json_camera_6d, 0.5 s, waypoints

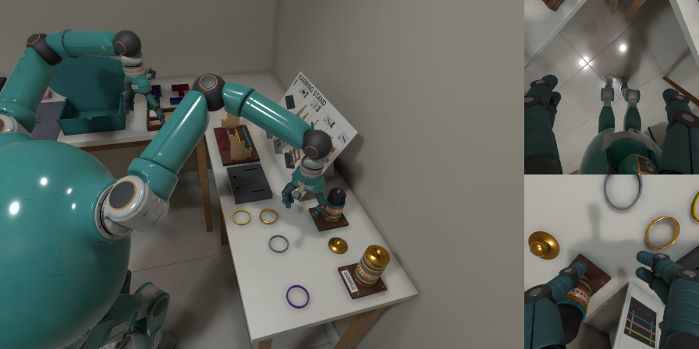R 119 96 877, -5 72 70, -88 -37 31, 62, tips 0 -40 146, 12 39 147, -12 39 147. L -398 -205 1010, -6 73 69, 89 34 -29, 126, tips 0 75 145, 12 -74 147, -12 -74 147. Base. Camera 758, 6 -72 -69
{"right": {"position": [0.119, 0.096, 0.877], "rotation": [-0.478, 0.594, -0.648, -0.877, -0.367, 0.310], "gripper": 0.062, "thumb": [0.000, -0.040, 0.146], "index": [0.012, 0.039, 0.147], "middle": [-0.012, 0.039, 0.147]}, "left": {"position": [-0.398, -0.205, 1.010], "rotation": [0.447, -0.596, 0.667, 0.893, 0.345, -0.290], "gripper": 0.126, "thumb": [0.000, 0.075, 0.145], "index": [0.012, -0.074, 0.147], "middle": [-0.012, -0.074, 0.147]}, "base": [0.000, 0.000, 0.000]}

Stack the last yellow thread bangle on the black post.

{"right": {"position": [-0.049, 0.112, 0.917], "rotation": [-0.513, 0.577, -0.636, -0.856, -0.396, 0.332], "gripper": 0.063, "thumb": [0.000, -0.040, 0.146], "index": [0.012, 0.039, 0.147], "middle": [-0.012, 0.039, 0.147]}, "left": {"position": [-0.398, -0.205, 1.010], "rotation": [0.447, -0.596, 0.667, 0.893, 0.344, -0.291], "gripper": 0.126, "thumb": [0.000, 0.075, 0.145], "index": [0.012, -0.074, 0.147], "middle": [-0.012, -0.074, 0.147]}, "base": [0.000, 0.000, 0.000]}
